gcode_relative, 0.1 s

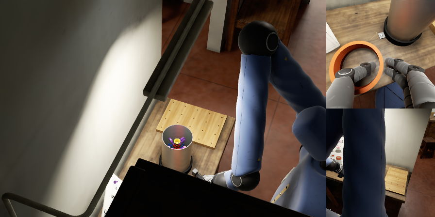R 445 139 15, 48 -12 -87, -24 -97 0, 22, tips 0 -23 177, 15 22 178, -15 21 178. Camera 110 1013 1655, 30 -56 -78, -87 -49 2

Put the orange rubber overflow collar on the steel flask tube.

G91 G1 X0.0 Y0.0 Z0.0 A0.0 B0.0 C0.0 S20.8
M100 (thumb) 0.0 2.6 0.7
M100 (index) 0.0 -2.5 -0.8
M100 (middle) 0.0 -2.0 -0.6
